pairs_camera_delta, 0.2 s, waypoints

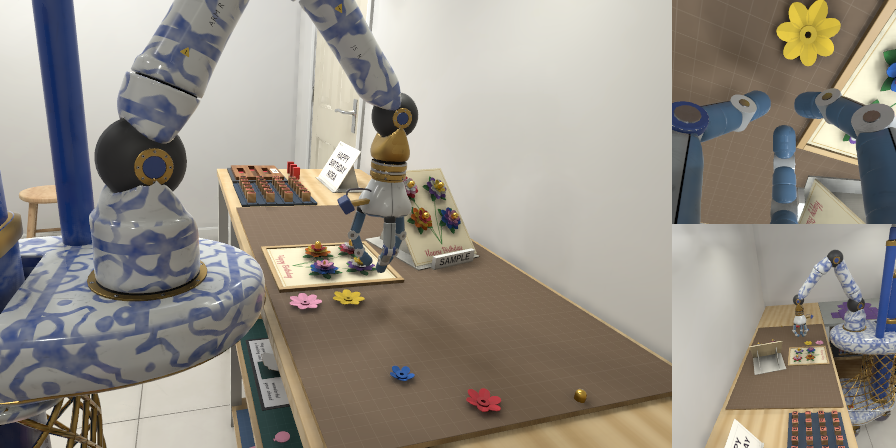R 74 64 815, -8 94 32, -17 -33 93, 21, tips 0 -20 146, 15 9 146, -16 10 145. Base. Camera 402, 7 -95 -32

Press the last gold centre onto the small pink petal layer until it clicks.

position x=+37 y=+14 z=-36 rotation rx=-0.9 ry=+6.7 rz=+1.9 grip=-1 thumb thumb_x=+0 thumb_y=-1 thumb_z=+0 index index_x=+1 index_y=+0 index_z=+0 middle middle_x=-1 middle_y=+0 middle_z=+0 | base forward=+0 left=+0 turn_left=+0.0
